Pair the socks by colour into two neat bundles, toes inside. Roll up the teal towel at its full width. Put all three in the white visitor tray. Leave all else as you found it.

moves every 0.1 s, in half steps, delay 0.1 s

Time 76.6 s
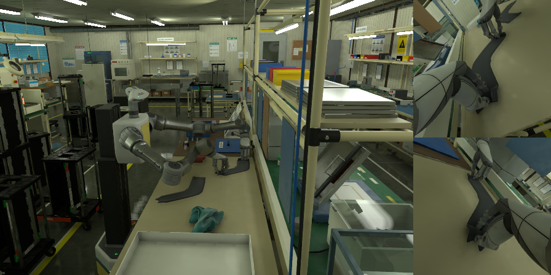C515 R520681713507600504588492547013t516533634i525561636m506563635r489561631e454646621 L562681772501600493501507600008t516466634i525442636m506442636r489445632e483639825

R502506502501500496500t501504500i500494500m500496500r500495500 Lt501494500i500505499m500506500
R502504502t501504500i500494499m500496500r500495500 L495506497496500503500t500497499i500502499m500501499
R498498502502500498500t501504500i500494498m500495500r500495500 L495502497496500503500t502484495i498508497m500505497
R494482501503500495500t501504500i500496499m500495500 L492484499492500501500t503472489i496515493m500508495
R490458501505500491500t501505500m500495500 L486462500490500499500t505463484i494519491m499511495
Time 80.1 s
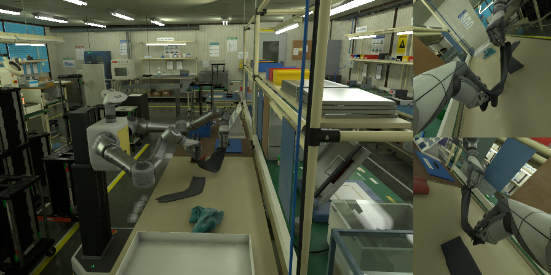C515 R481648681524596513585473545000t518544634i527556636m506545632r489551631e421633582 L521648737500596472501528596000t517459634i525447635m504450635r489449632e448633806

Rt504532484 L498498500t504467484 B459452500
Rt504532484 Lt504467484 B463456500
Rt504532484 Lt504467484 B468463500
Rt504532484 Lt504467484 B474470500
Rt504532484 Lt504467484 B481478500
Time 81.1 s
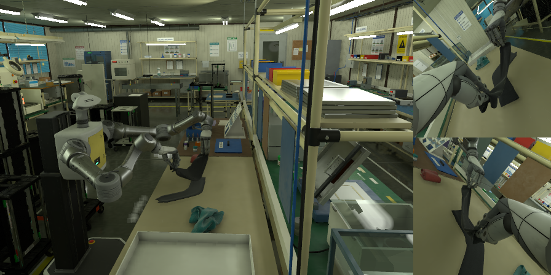C515 R454648652524596513585473545000t518544634i527556636m506545632r489551631e394633553 L494648708500596473501527596000t517459634i525447635m504450635r489449632e421633777

Rt504532484 Lt504467484
Rt504532484 Lt504467484
Rt504532484 Lt504467484
Rt504532484 Lt504467484
Rt504532484 Lt504467484
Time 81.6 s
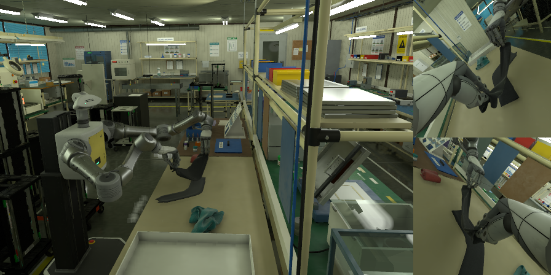C515 R453648652524596513585473545000t518544634i527556636m506545632r489551631e394633553 L494648708500596473501527596000t517459634i525447635m504450635r489449632e421633777

Rt504532484 Lt504467484
Rt504532484 Lt504467484
Rt504532484 Lt504467484
Rt504532484 Lt504467484
Rt504532484 Lt504467484
R500498474t504532484 L499498476t504467484
R502498431t504532484 L501498435t504467484
R504498398500498500500t504532484 L500498403t504467484
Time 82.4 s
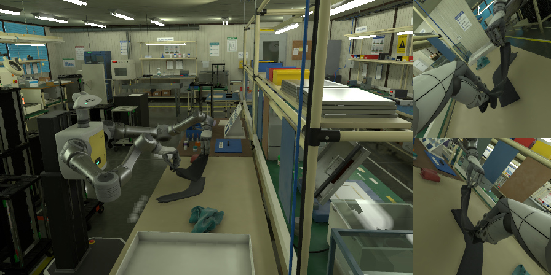C515 R454648649524596513585473545000t518544634i527556636m506545632r489551631e393633551 L494648705500596472501528596000t517459634i525447635m504450635r489449632e421633776

R504500388t504532484 L501496393500498500500t504467484
R506504398500498500500t504532484 L502502405t504467484
R506512412t504532484 L502510419t504467484
R503530439t504532484 L502530443500498498500t504467484
R501550467t504532484 L500550470t504467484
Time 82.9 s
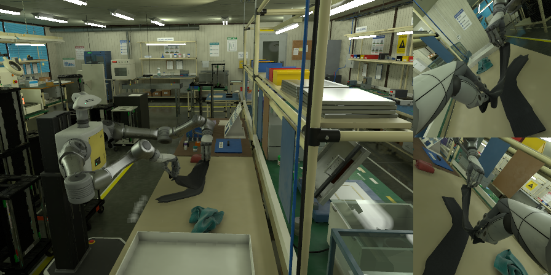C515 R455650623524596513585473546000t518544634i527556636m506545632r489551631e371626536 L495649680499596473500527596000t517459634i525447635m504450635r489449632e426633761

R499564492t504532484 L497566492502500500500t504467484
R496566503499500504500t504532484 L496568503504500499500t504467484e494526499
R491562507497500507500t504532484 L489562508506500499500t504467484
R484556512495500507500t504532484 L482554513508500499500t504467484
R476548516493500507500t504532484 L474548516510500501500t504467484
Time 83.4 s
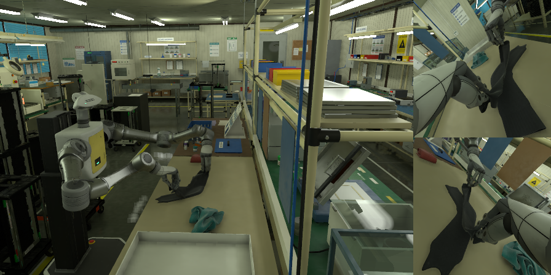C515 R454666621521597512585476546000t518544634i527556636m506545632r489551631e366633534 L494666678500597476500524597000t517459634i525447635m504450635r489449632e425640759

R470542518493500509500t504532484 L472544518510500501500t504467484
R468538519494500511500t504532484 L471538520510500501500t504467484
R470534518494500511500t504532484 L471534522512500500500t504467484
R470532516494500511500t504532484 L473530520512500500500t504467484
R470528516494498511500t504532484e513504506 L475530520512500500500t504467484
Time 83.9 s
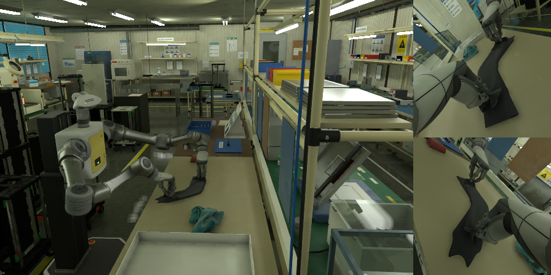C515 R447677625512599506587486547000t518544634i527556636m506545632r489551631e368639536 L487677683500599486500514599000t517459634i525447635m504450635r489449632e422647765

R478520513t504532484 L478522515508500501500t504467484
R489508508499500504500t504532484 Lt504467484
R496502503t504532484 L497502505502500500500t504467484
Rt504532484 Lt504467484
Rt504532484 Lt504467484
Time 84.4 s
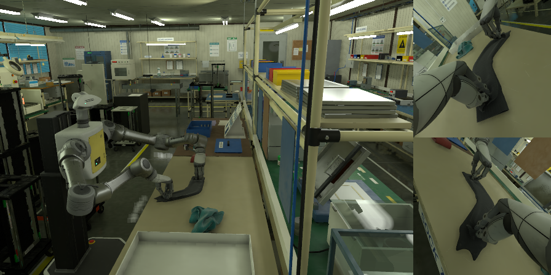C515 R443681626507600504587491548000t518544634i527556636m506545632r489551631e369640537 L484680686500600491499509600000t517459634i525447636m504450635r489449632e420649769

Rt504532484 L498500502t504467484
Rt504532484 Lt504467484
R500500502t504532484 Lt504467484
Rt504532484 Lt504467484
Rt504532484 Lt504467484
Rt504532484 Lt504467484
Rt504532484 Lt504467484
Rt504531485i492478490m500497498 L499502504t504468485i494520491r500499500
R490498497t501518491i496490495m500508501r500508501 L498502512t501481492i497508496m502499499r500493501
R481498493498500500500t498493499i499509499m502524504r500522502 L497500523t498505498i501486501m502482501r499478502
R476498489498500502500t497480501i498522500m500533504r500525501 L498496529502500500500t497519500i500475500m500474501r500474501
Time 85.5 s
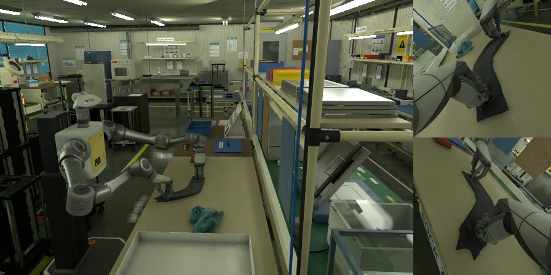C515 R443681626507600504587492548000t518546633i528557637m507548632r489555632e369640537 L484681687500600492499508600000t517458634i525445636m505448635r489446632e420648769

R478496491t495473502i498522500m500525504r500522499 L498488531t496525501i500475499m502473500r500481500
R487494494t496478501i497522498m499517500 L498460531t496522502i499481499m502481500r500492498
R494490499498500502500t499491500i498510498m499512499 L498432531t499508501i499493500m502493500r500494499
R498486502i499502499m500506499 L498414531t500501500m500499500
R500484502t500501500i501497501m500501500 L499408533498500500500t500497500i500501500
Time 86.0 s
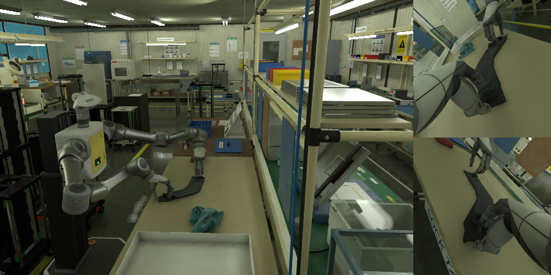C515 R439679624505600503587494548048t514520634i524584634m506583635r489581631e367637535 L484669696501600492499508600047t513481634i525418636m507418635r489420632e420643775

R500484502 L497406533i500501500
R500486502 L498414531m500501500
R498490502 L499448518
L499480506
hold
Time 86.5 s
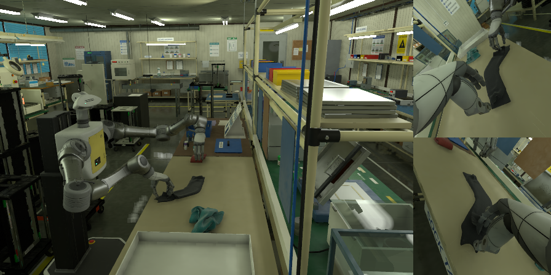C515 R439677624505600503587494548044t514521634i525581636m506581635r489581631e367635535 L484653701501600491500509600044t514479634i525419636m507419635r489419632e420634778

hold
hold
hold
L498500502
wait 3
Ri500491500m500510500r500510500
Ri502493501m500512501r500514501
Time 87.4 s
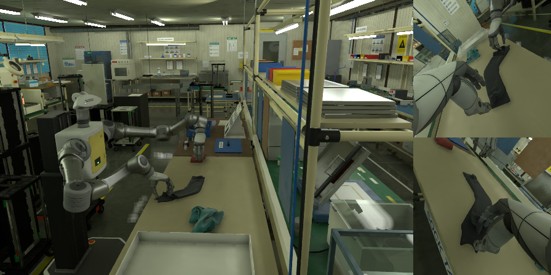C515 R440677624505600503587494548044t514521634i525581636m506581635r489582631e367635535 L484653701500600492500508600044t514479634i525419636m507419635r489419632e421634778

Ri501493501m500512501r500514500
Ri500494501m500511500r500510500
Ri499492500
Ri499491499
Ri499493499
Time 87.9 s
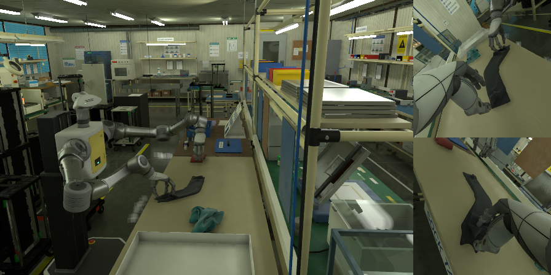C515 R440677624505600503587494548047t514521634i526570637m507598636r489599632e367635535 L484653701500600492500508600044t514479634i525419636m507419635r489419632e421634778

hold
hold
hold
Ri499507500m500488500r500486500
hold
Rm500488500r500486499
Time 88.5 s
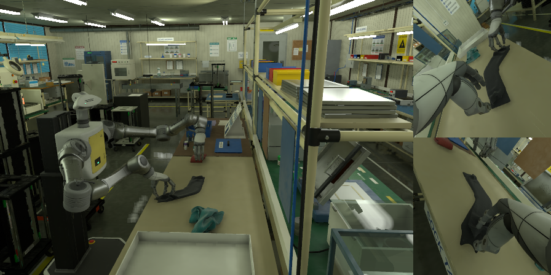C515 R440677624505600503587494548043t514521634i524566636m506594636r489593632e367635535 L484653701500600492500508600044t514479634i525419636m507419635r489419632e421634778

Ri500506500m500490500r500492499
Ri500506499r500495500
Ri501507500
Ri501508500
hold
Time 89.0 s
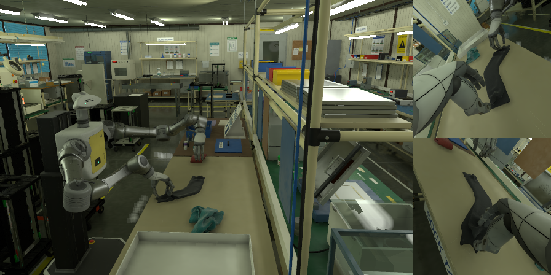C515 R440677624505600503587494548041t514521634i524576635m506581636r489581631e367635535 L484653701500600492500508600044t514479634i525419636m507419635r489419632e421634778

Ri500503500
hold
hold
R499510508t501504500i500496500m500496500r500496500 L494488539500494500500e492490525
R502524516t501505500i500494500m500495500r500495500 L491480576502490502500e477484552
R505526521t501505500i500494500m500495500r500495500 L490474596504488501500
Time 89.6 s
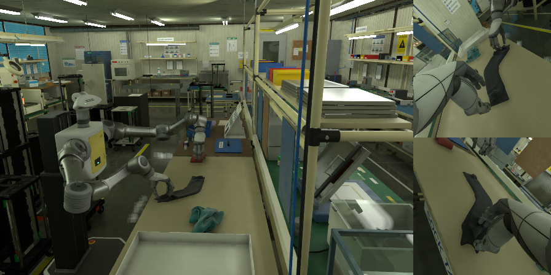C515 R440679625505600503587494548040t514523634i525578636m506579636r489579632e368636536 L484652706500600492497508600044t514479634i525419636m507419635r489419632e420634780

R505520520t501504500i500494500m500495500r500494500 L490474596504488501500
R505510509t501504500i500494500m500495500r500495500 L489472594504488499500
R503506506i500494500m500495500r500494500 L489474592504488499500
R503506504502500498500t501504500i500494500m500495500r500494500 L491476592504488501500
R503506504t501504500i500494500m500495500r500494500 L491476592504488501500
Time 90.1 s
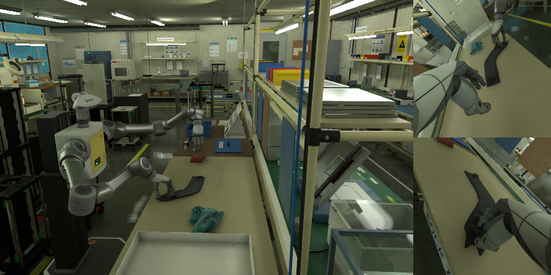C515 R441681628506600503587494548026t515528634i525569636m506570635r489570632e371641538 L482645731501600496486505599044t514479634i525419636m507419635r489419632e411630795

R502506502502500498500t501505500i500494500m500496500r500494500 L491474592504488501500
R504506501502500498500t501505500i500493499m500496500r500494500 L491474592504486501500
R502506502502500498500t501505500i500493499m500496500r500494500 L491474592504486501500
R502508502501500496500t501505500i500494499m500496500r500494500 L490476586504488501500
R502508502503500495500t501505500i500495500m500496500r500494500 L494484553
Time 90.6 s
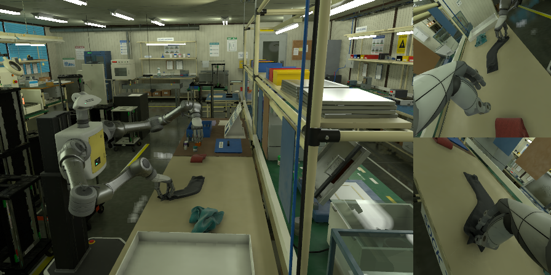C515 R443681629508600504587491548013t516533634i525560635m506564635r489561632e371642539 L480639755500600499474501597044t514479634i525419636m507419635r489419632e403625806

R502508502503500495500t501505500i500496500m500496500r500494500 L497494519
R504508501505500493500t501505500i500495500m500496500r500494499
R504508501505500493500t501503500i500495499m500496500r500495499
R502508502503500495500t500500499i500495499m500496500
R502506502501500496500m500495500r500498500
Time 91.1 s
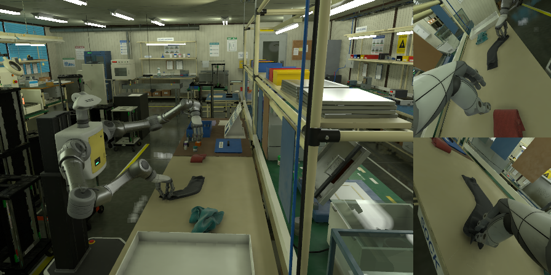C515 R444681630513599507587485548004t516536635i526554635m506558635r489552631e369644538 L479638760500600499473501596044t514479634i525419636m507419635r489419632e400623809

R502502502500500500500m500495500
R504494501499500504500t500501500m500495500
R511472506494500511500t501506499i499496499m500499499
R520450511490500518500t502520494i497490496m500496497
R527444516485500524500t504531488i495484493m499492495
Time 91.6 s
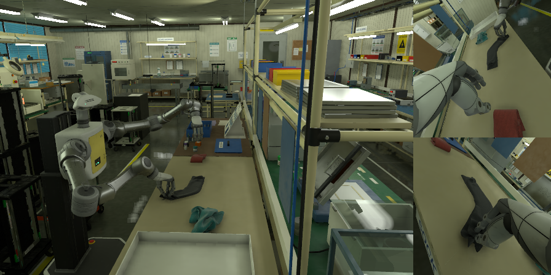C515 R446678631508600504587491548001t516535634i525551635m506554635r489551631e373642540 L480638759500600500473500596044t514479634i525419636m507419635r489419632e400623809

R531452518484500527500t504534485i494483491m499491495
R533468521482500531500t504533485 L498498500
R536480523481500533500t504534485i495482491m500493496
R538490523481500533500t504533486
R540494523481500533500t504532486
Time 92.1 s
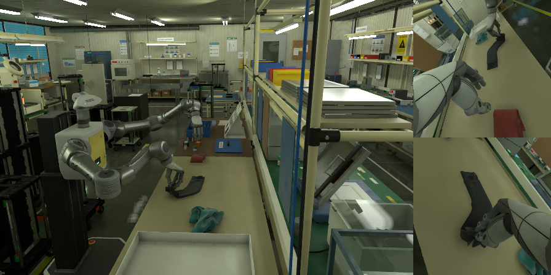C515 R454669635481598490585522547000t517538634i525552635m506551634r489551631e393629551 L480638759500600500473500596044t514479634i525419636m507419635r489419632e400623809

R540502523481500533500t504533485
R540512525481500533500t504533485m500492496
R540524525480500531500t504533485
R540532523480500531500t504533485
R540536523480500531500t504533485
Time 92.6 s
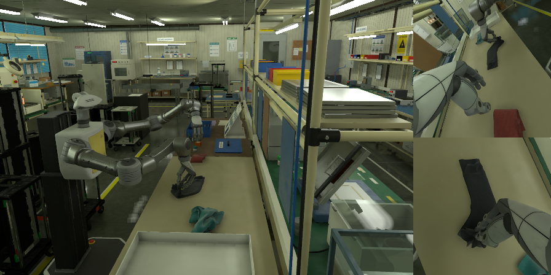C515 R463672641452584474573555540000t517538634i525552635m507552634r489551631e411624573 L480638760500600500473500596044t514479634i525419636m507419635r489419632e400623809

R537536521482500531500t504533485
R522524513488500518500t504533485
Rt504533485
Rt504533485
R497498496500500498500t504533485
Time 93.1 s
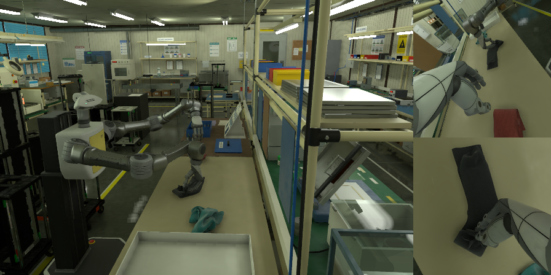C515 R469678644438571466562571534000t517538634i525552635m507552634r489551631e420625592 L480638760500600499473501596044t514479634i525419636m507419635r489419632e400623809

Rt504533485
Rt504533485
Rt504533485
Rt504533485
R497498494t504533485 L497496494
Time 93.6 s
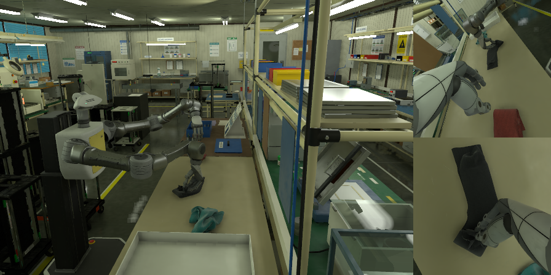C515 R469678644438571466562571534000t517538634i525552635m507552634r489551631e420625592 L480638760500600499473501596044t514479634i525419636m507419635r489419632e400623809

R497498494t504533485 L497496494
Rt504533485
Rt504533485
Rt504533485
Rt504533485
Rt503529487i496484492m499495497r500503501
R498496498502500498500t500511495i500504500m500509500r500508500
R498492498503500495500t498490500i501520501m500522502r500526501
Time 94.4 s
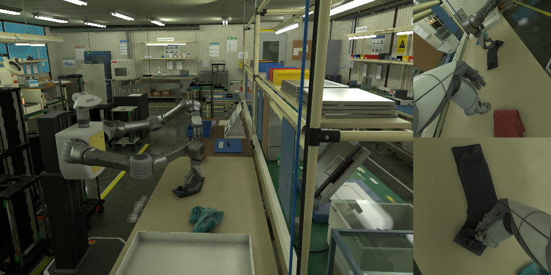C515 R469678644438571466562571534000t517539634i524553635m506552634r489553632e420625592 L480638759500600499473501596044t514479634i525419636m507419635r489419632e400623809

R500488498505500493500t497480500i501525500m500527502r500528500
R500476500506500487500t496475502i499523500m500521501r500521500
R498460500511500478500t498486501i499514499m500512500r500509499
R493450497516500471500t499496501m500504500
R489454492520500469500t500501500i501501500e470488434
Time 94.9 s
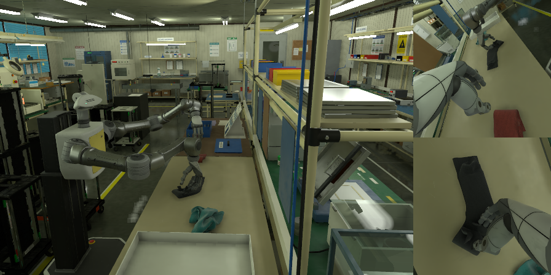C515 R470672644448580471571560538047t513518634i524581635m507582635r489582632e418623586 L480638759500600499473501596044t514479634i525419636m507419635r489419632e400623809

R482470488519500467500
R476484485519500467500
R469494482521500467500
R467496481521500467500
R467498481519500467500
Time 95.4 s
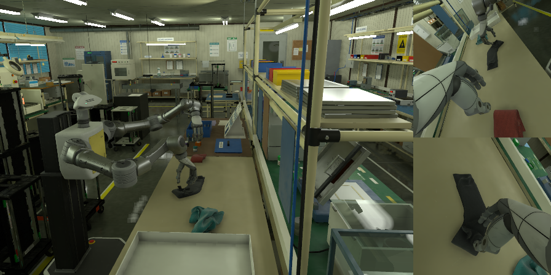C515 R466667642476596486584528546046t514520634i525582636m506582635r489582631e408624567 L480638759500600499473501596044t514479634i525419636m507419635r489419632e400623809

R467500482519500467500
R469500482519500467500
R469502482520500469500
R471512484518500471500
R476534485515500476500
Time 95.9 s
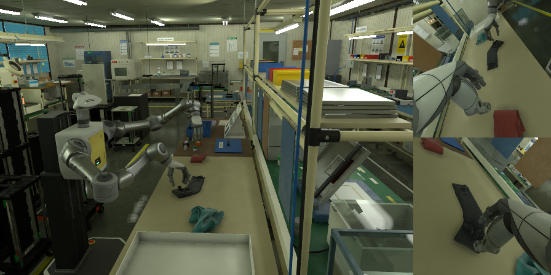C515 R459667638506600503587494548046t514520634i525582636m506582635r489582631e391633550 L479638759500600499473501596044t514479634i525419636m507419635r489419632e400623809

R484538490510500484500
R493524495
hold
R498500500500500500500
R498500500
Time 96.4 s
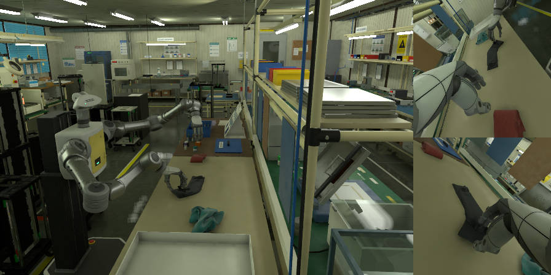C515 R457673637515599508586483547046t514520634i525582636m506582635r489582631e382641545 L480638759500600500473500596044t514479634i525419636m507419635r489419632e400623809

hold
R498508500t501504500i500495500m500496500r500496500
R498526500t501505500i500494500m500495500r500495500
R500538500t501505500i500494500m500495500r500495500
R500538500t501504500i500494500m500495500r500495500
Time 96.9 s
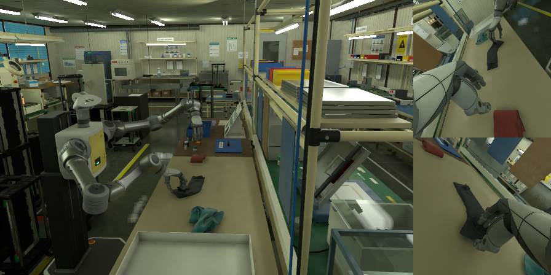C515 R457677637515599508586483547038t514523634i525577636m506578635r489578631e382643545 L480638759500600500473500596044t514479634i525419636m507419635r489419632e400623809

R500528500t501504500i500494500m500495500r500495500
R500516500502500498500t501504500i500494500m500495500r500495500
R500508500501500496500t501504500i499493499m500495500r500495500
R502506502501500496500t501504500i499493499m500495500r500495500
R502506502503500495500t501504500i499493499m500495500r500495500
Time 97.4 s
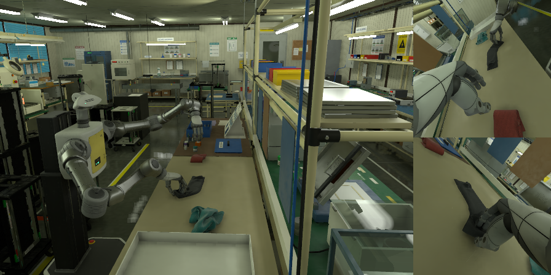C515 R458681637518598509586480547026t515529634i525570636m506571635r489571631e380648546 L479638759500600499473501596044t514479634i525419636m507419635r489419632e400623809

R502506500503500495500t501504500i500494500m500495500r500495500
R500506500503500495500t501504500i500495500m500496500r500495500
R502506500503500495500t501504500i500494500m500495500r500495500
R502508500503500493500t501505500i500493499m500495500r500495500
R502508500505500491500t501505500i500493499m500495500r500495500
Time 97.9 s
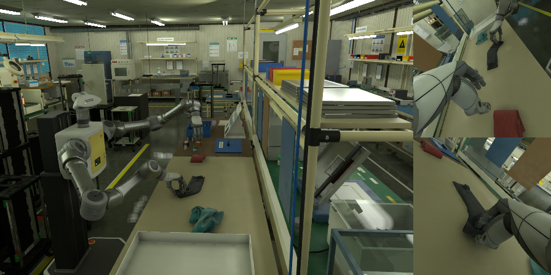C515 R459681638524596513584473547013t516534634i525563636m506564635r489562631e378652546 L479638759500600499473501596044t514479634i525419636m507419635r489419632e400623809

R500508502506500489500t501505500i500492499m500495500r500495500
R500508502508500487500t501506500m500495500r500495500
R500510502510500486500t501506500i499493499m500495500r500495500
R502510500508500487500t500502500i499493499m500494500r500494500
R502510500506500489500t500501499i499493498m500494499
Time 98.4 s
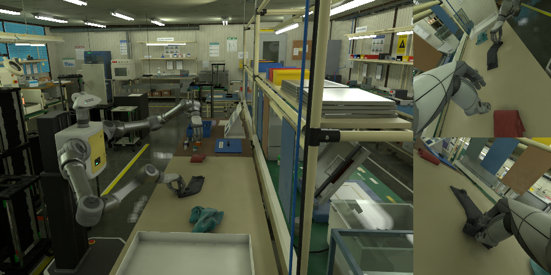C515 R460680639534592519581462545005t516537635i526558636m506560636r489555632e374658546 L479638759500600499473501596044t514479634i525419636m507419635r489419632e401623808

Rt501505499i499495499m500498499
R505504503498500502500t502518495i497491497m500495497
R507492507492496511500t504531489i496485494m499492496
R512478512487492520500t505538482i494479490m499489494
R512462516484490527500t505538482
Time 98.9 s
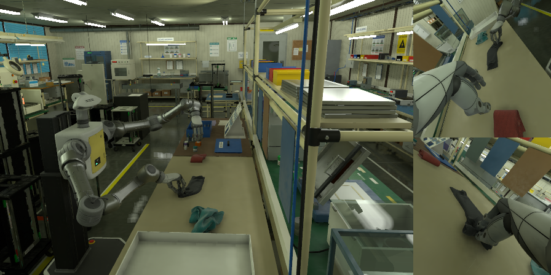C515 R462679640529594517581466548002t517539635i527555636m506559636r489552632e377654547 L480638759500600500473500596044t514479634i525419636m507419635r489419632e401623808

R511454519482488529500t505538482m500488494 L496496501
R511452519480488529500t505537482
R513456520478486527500t505537482
R516462524477484525500t505537482
R516470530479480523500t505537482e564432551
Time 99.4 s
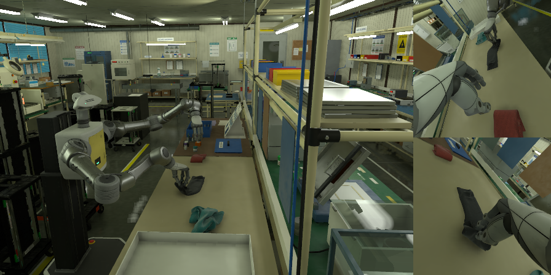C515 R464670644506600503580494560001t517539635i526555636m507558636r489552632e392635552 L479638759500600500473500596044t514479634i525419636m507419635r489419632e400623809

R517476532479478521500t505537482
R517482536479476519500t505537482
R520488538479474519500t505537482
R520490538480474517500t505537483
R520492540480474515500t505537483
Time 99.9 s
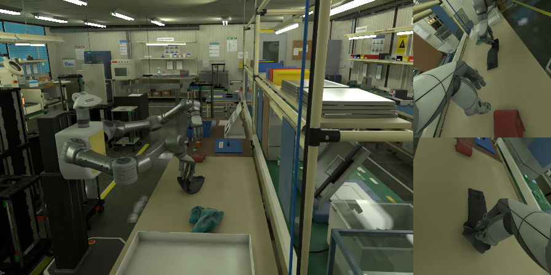C515 R469665652488598483564520574001t517539635i526554636m507558636r489552632e408621567 L480638759500600500473500596044t514479634i525419636m507419635r489419632e400623809

R520494540480472515500t505537483
R520498540478472515500t505537482
R518504540478472513500t505537482
R518512538477474509500t505537482
R518518538477472507500t505537482
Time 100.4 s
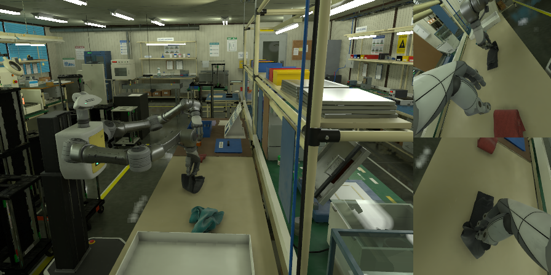C515 R474665662482590461540543581001t517539635i526554636m507558636r489552632e420615589 L480638759500600500473500596044t514479634i525419636m507419635r489419632e400623809

R518524540475472508500t505537482
R518530540475472506500t505537483
R518532540475472506500t505537483
R518534538477472505500t505537483
R516534538477470505500t505537482
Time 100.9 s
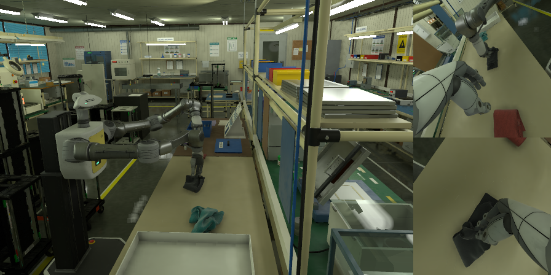C515 R480672672488578439516562576000t517540635i526554636m507558636r489552632e425615615 L480638759500600500473500596044t514479634i525419636m507419635r489419632e400623809

R512526529480476503500t505537482
R504510516t505537482
Rt505537482
Rt505537482
Rt505537482
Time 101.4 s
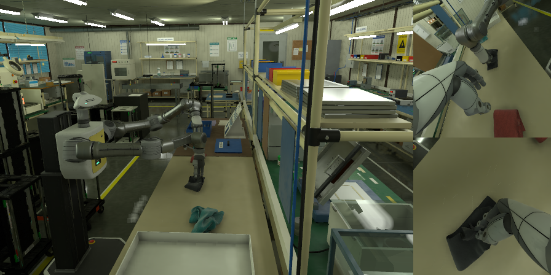C515 R482676677495571430505571571000t517540635i526554636m507558636r489552632e425617633 L480638759500600499473500596044t514479634i525419636m507419635r489419632e400623809

Rt505537482
Rt505537482
Rt505537482
Rt505537482
Rt505537482
Rt505537482
Rt505537482
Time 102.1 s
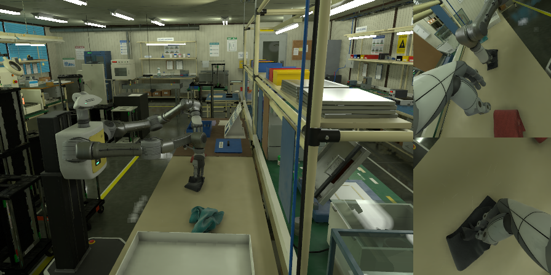C515 R482677677495571430505571571000t517540635i526554636m507558636r489552632e425617632 L480638759500600499473501596044t514479634i525419636m507419635r489419632e400623809

Rt505537482
Rt505537482
Rt505537482
Rt505537482
Rt504533484i495483492m499490495r500502500
R498494498502500500500t501513494i498502500m499504499r500508500
R496488499504500499500t497487499i501522501m499516500r500528502
R496484499508500499500t496473500i503529499m499522500r500531501
R496476501514500498500t495468500i501528497m500526499r500522500
R498460502524500499500t497482500i500515499m500515500r500509498
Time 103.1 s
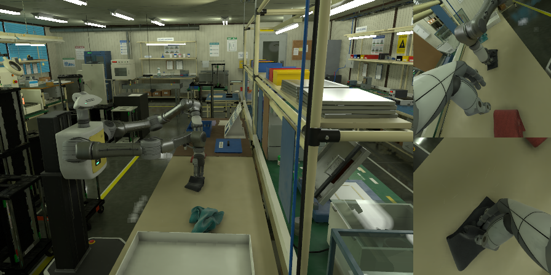C515 R482674677495575434506566575046t513520634i525582636m506580636r489582633e425615629 L480638759500600499473501596044t514479634i525419636m507419635r489419632e400623809

R498452498532502497500t499495500r500505499e502484447
R496456488536506497500r500504499e500490429
R493468477536510495500i500499500
R491484465535514493500t500501500
R490494459535516491500
